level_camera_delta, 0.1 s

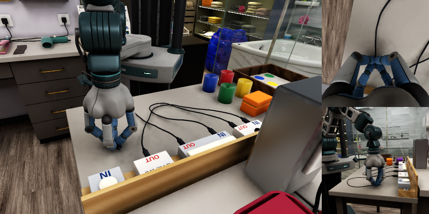R -105 341 382, 0 100 0, 100 0 10, 7, tips 0 -10 154, 10 0 153, 0 15 156, -16 0 156. Base. Camera 360, 3 53 85, 100 -5 0

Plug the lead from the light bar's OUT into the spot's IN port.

R501500499500500500493t500502499i496500497m500485492r514500492 B500500500
